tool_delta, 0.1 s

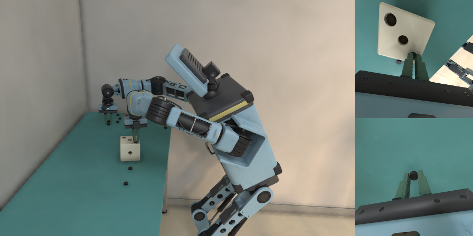R -396 732 1615, -1 100 0, -98 -1 -19, 18. L -179 669 1287, 2 100 -1, 97 -1 25, 7. Base. Camera 786, 2 39 92, 100 -5 0

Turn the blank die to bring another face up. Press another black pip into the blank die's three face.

R531490475500500500491 L500500512500500500502
